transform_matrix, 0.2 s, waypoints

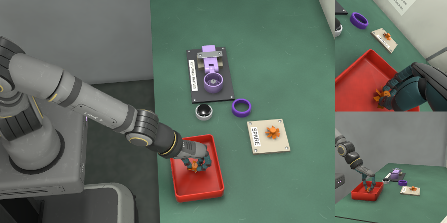R 473 -100 31, 2 0 -100, 100 -6 2, 9, tips 13 26 105, 18 48 106, 3 48 105. Camera 439 -635 979, -2 60 -80, 100 -6 -7
matrix: 0.062 0.998 0.020 0.473 0.998 -0.062 -0.002 -0.100 -0.001 0.020 -1.000 0.031; gripper: 0.009; thumb: 0.013 0.026 0.105; index: 0.018 0.048 0.106; middle: 0.003 0.048 0.105

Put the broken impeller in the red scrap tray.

matrix: 0.062 0.998 0.021 0.473 0.998 -0.062 -0.003 -0.100 -0.002 0.021 -1.000 0.023; gripper: 0.000; thumb: 0.014 0.038 0.102; index: 0.017 0.039 0.103; middle: 0.003 0.045 0.104
